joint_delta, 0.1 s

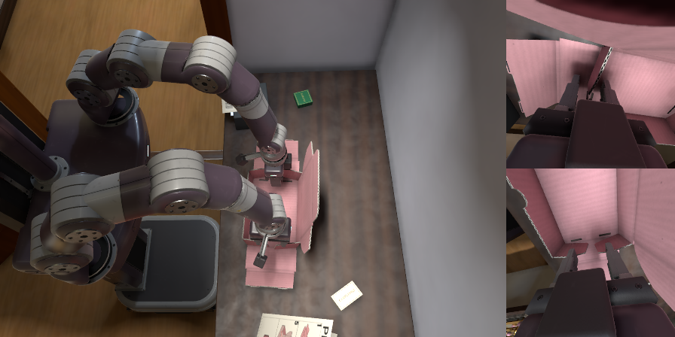R joints -12 37 33 86 0 24 -73, 449 -106 73, 0 0 -100, 100 -8 0, 54. L joints -12 54 18 90 -2 15 10, 466 101 19, 4 0 -100, -7 -100 0, 42. Torso joints 807. Base. Camera 468 -394 1119, -6 43 -90, 100 1 -6

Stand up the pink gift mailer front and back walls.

R501514505494509491490501 L497499505505499491504484 T499 B500500500
